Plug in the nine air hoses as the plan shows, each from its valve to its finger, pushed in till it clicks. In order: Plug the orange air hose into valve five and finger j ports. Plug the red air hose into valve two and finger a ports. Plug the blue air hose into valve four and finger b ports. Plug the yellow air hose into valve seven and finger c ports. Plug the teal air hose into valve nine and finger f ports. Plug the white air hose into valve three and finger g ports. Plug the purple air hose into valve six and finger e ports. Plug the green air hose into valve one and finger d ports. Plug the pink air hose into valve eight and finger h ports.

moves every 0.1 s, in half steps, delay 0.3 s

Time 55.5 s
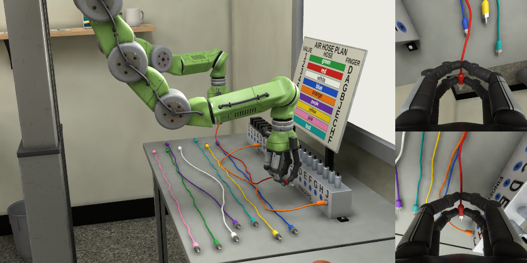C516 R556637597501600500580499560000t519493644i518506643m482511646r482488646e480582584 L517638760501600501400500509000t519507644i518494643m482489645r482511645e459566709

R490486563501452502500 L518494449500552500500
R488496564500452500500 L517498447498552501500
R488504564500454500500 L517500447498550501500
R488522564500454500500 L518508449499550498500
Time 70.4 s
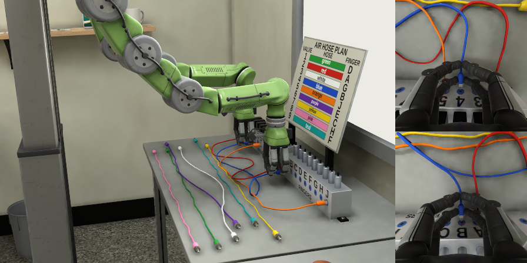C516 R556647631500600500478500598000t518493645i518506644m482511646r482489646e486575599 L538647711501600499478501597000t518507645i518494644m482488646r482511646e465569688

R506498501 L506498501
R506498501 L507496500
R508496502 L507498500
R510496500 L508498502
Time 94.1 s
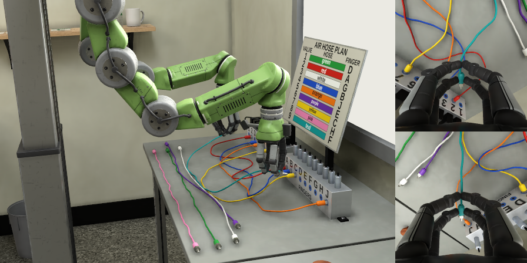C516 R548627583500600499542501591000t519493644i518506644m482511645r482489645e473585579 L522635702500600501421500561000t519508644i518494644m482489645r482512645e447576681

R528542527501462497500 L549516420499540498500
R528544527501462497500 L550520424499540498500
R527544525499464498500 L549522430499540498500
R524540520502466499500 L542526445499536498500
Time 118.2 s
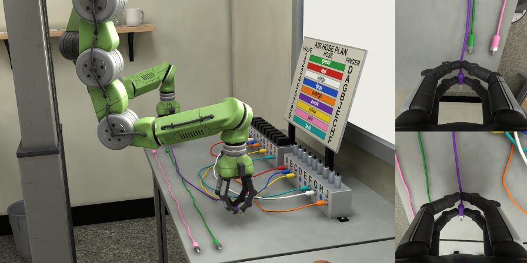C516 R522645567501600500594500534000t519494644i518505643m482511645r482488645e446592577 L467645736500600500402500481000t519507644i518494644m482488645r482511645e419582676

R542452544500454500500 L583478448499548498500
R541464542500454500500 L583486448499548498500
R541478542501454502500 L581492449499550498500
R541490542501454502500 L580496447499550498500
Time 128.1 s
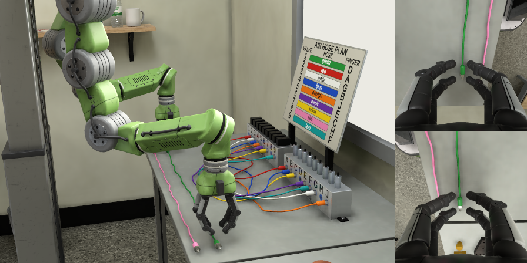C516 R508647539499600500598501521019t518483647i518518647m482518647r482483647e438592571 L467647719500600500402500480020t518518647i518482647m482482646r482518647e405582670

hold
hold
R504506502 L504506499
R502510503 L504510499
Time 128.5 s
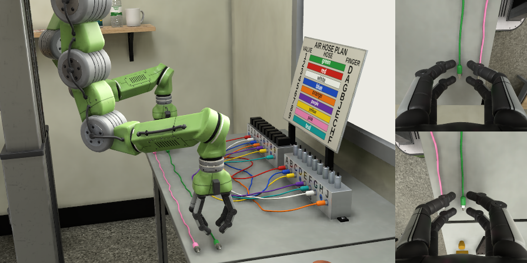C516 R505646538500600500598500521019t518483647i518518647m482518647r482483647e437592571 L464646718501600500402501480020t518518647i518482647m482482646r482518647e405582669

R502518503 L502518499500500500500
R499524503 L502524499
R499530503 L501530497
R501530502 L500532500
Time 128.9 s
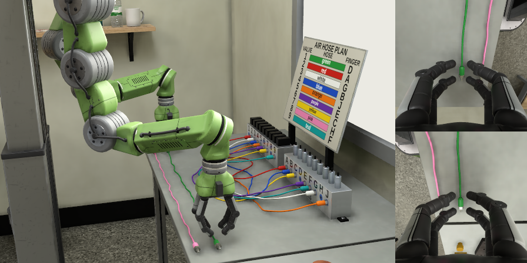C516 R507648539499600500598501521019t518483647i518518647m482518647r482483647e438592571 L466648718500600500402500480020t518518647i518482647m482482646r482518647e406583670

R500526500 L498528501500500500500
R499518498 L498520501
R497510499 L497512499
R496512501t500503500i500498500m500498500r500503500 Lt500497500i500502500m500502500r500497500
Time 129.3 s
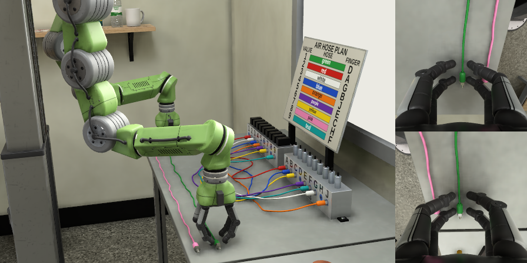C516 R507654539499600500598501521019t518483647i518518647m482518647r482483647e438592571 L466654718500600500402500480020t518518647i518482647m482482646r482518647e406584670

R496512501500500500500t500505500i500495500m500495500r500505500 L497512499t500495500i500504500m500504500r500495500
hold
Rt500505500i500495500m500495500r500505500 Lt500495500i500504500m500504500r500496500
Rt500501500i500499500m500499500r500501500 L502512499t500495500i500504500m500504500r500496500
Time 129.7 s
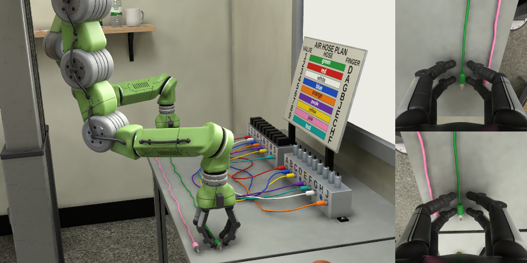C516 R507655539500600500598500521017t518484647i518517646m482517646r482484646e438592571 L466655718500600500402500480018t518517647i518483646m482483646r482517646e407584671

Rt500508496i500489495m500488495r500512495 Lt500497499i500504499m500504499r500496499
Rt500515492i500478488m500477488r500524488 Lt500490495i500515493m500516493r500484493
Rt500520489i500472484m500470483r500531483 Lt500483491i500525486m500526486r500473486
Rm500470484 Lt500481490i500527484m500530483r500469483
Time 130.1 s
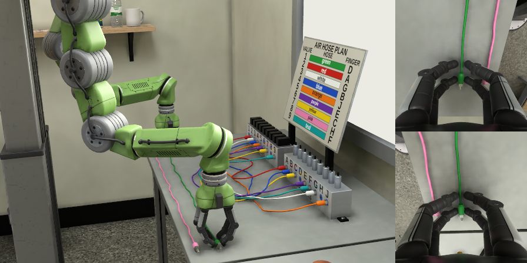C516 R507655539500600500598500521008t518488646i518512646m482513646r482486646e438593571 L466655718500600500402500480009t518512646i518487646m482487646r482514646e407584671

Li500524486m500529484
hold
hold
R497498502 L499498498
R498486504501498502500 L499486498498502501500
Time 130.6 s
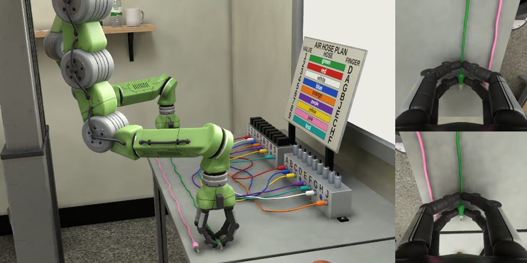C516 R507656539500600499598500521000t518493644i518506643m482511645r482488645e438593571 L466656718500600501402500480000t518507644i518494643m482488645r482511645e407585670

R504462509500492500500 L504462502498508501500
R508440519502482499500 L509440503500518500500
R512432535502468499500 L519432506499532498500
R517432554500456500500 L527432511500544500500
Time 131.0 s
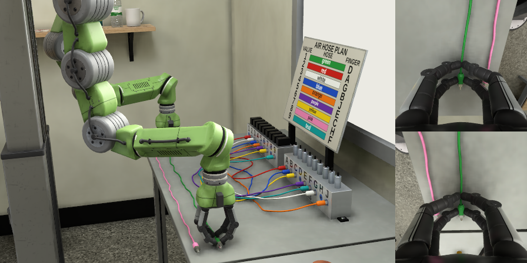C516 R507654539500600499597501522000t518493644i518506643m482511645r482488645e437593571 L467654718499600500402499481000t518507644i518494644m482488645r482511645e406584670

R527438571501450502500 L539440514498548501500
R532448582501448502500 L548450518498550501500
R537464589501448502500 L552464520500550500500
R535476590501448502500 L551476518500550500500
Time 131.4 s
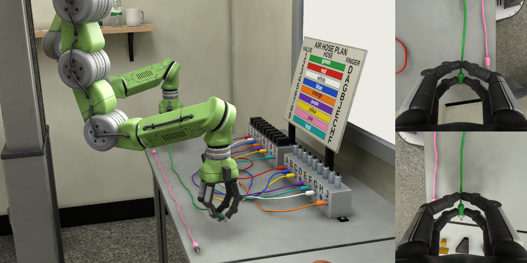C516 R511640548501600499589500546000t518493644i518506643m482511645r482488645e438592572 L471640720500600500400500507000t518507644i518494644m482488645r482511645e409581673

R534486588500448500500 L550486517500550500500
R534494588502448499500 L550492517500550500500
R534498588503448501500 L548496518499550498500
R534500588503448501500 L550498517499550498500
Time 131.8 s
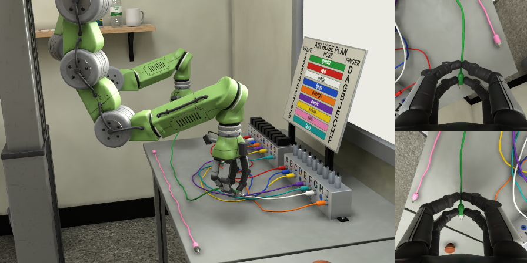C516 R519633567500600499565501576000t518493644i518505643m482511645r482488645e444590573 L483633724499600500410499543000t518507644i518494644m482488645r482511645e419578679

R535504587502448499500 L550504517502550499500
R535508587502448499500 L550510517502550499500
R533512584502448499500 L548512518501550497500
R529516577502450499500 L545514516501550497500
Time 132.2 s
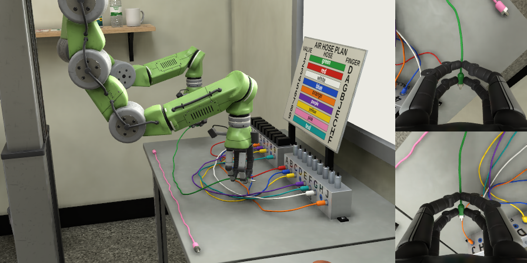C516 R526633586500600499531501595000t518493644i518504643m482511645r482488645e451588577 L494633727499600500431500573000t518507644i518494644m482488645r482511645e428575685

R522516560502454499500 L534514511502546499500
R515512543502460499500 L523512506500540500500
R509506523503474498500 L511506502499526498500
R504502509502488499500 L503502501501512497500
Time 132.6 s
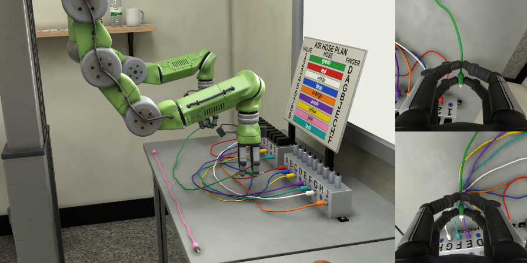C516 R533636603499600499494501600000t518493644i518504643m482511645r482489645e459586583 L504636731499600500462500593000t518507644i518494643m482488645r482511645e438572690

R500500500502496499500
L499498498
hold
hold
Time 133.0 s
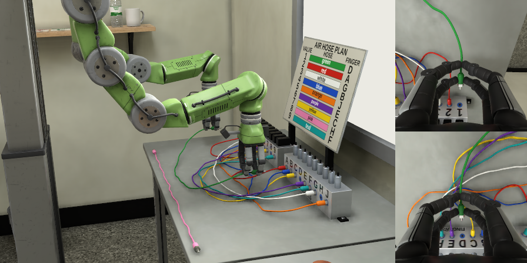C516 R535637608500600499478501598000t518493644i518504643m482511645r482489645e462585585 L507637732500600500478500598000t518507644i518494643m482488645r482511645e441571692

hold
hold
hold
R498498497
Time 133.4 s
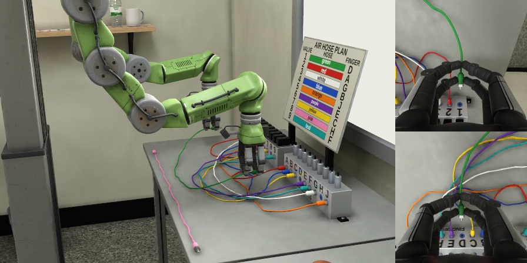C516 R535637608500600500478500598000t518493644i518504643m482511645r482489645e462585585 L507637732500600500478500598000t518507644i518494644m482488645r482511645e441571692

hold
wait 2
B503500500
B512500500
R499500498 B522500500
